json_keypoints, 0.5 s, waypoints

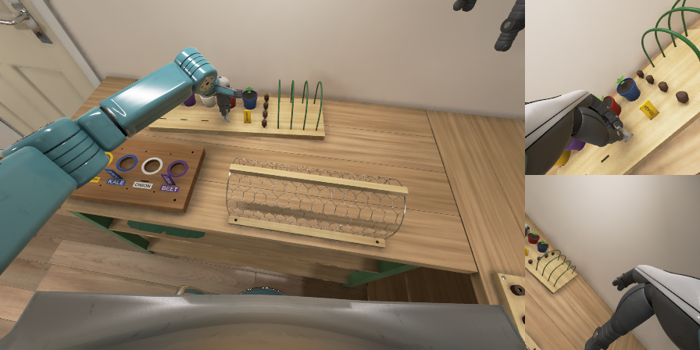R 502 -308 388, 0 0 -100, 100 0 0, 96, tips 15 -12 123, 21 106 124, 4 106 125. L 659 133 68, 0 0 -100, -100 4 0, 0, tips 15 -39 125, 24 -54 125, 7 -55 126. Base. Head 2 58. Camera 132 2 543, 53 1 -85, 3 -100 0
{"right": {"points": [502.1, -308.3, 507.8, 444.1, -308.4, 387.8, 560.1, -308.3, 387.8], "thumb": [15.0, -12.0, 123.1], "index": [21.2, 105.6, 124.2], "middle": [4.0, 106.3, 125.3]}, "left": {"points": [659.0, 132.4, 187.7, 648.8, 133.1, 67.7, 668.9, 132.2, 67.7], "thumb": [14.6, -39.2, 125.1], "index": [24.2, -54.1, 125.5], "middle": [6.6, -54.5, 125.5]}, "base": [0.0, 0.0, 0.000], "head": [0.027, 1.015]}

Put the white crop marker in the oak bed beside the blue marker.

{"left": {"points": [636.0, 150.4, 215.3, 626.5, 151.1, 95.2, 646.5, 150.2, 95.3], "thumb": [15.7, -45.1, 122.9], "index": [23.4, -53.7, 124.7], "middle": [6.3, -52.9, 124.4]}}
